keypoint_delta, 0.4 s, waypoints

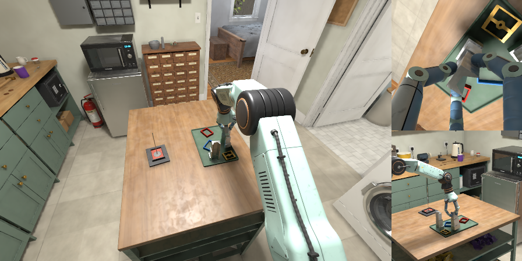R 174 584 674, 26 95 17, -89 30 -33, 29, tips 0 -8 145, 27 15 146, -25 14 146. Base. Head -15 41. Camera 718, 0 66 75, 100 0 0

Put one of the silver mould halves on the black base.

R500483500486505495513496505t500508496i484493494m517493493 B500500500
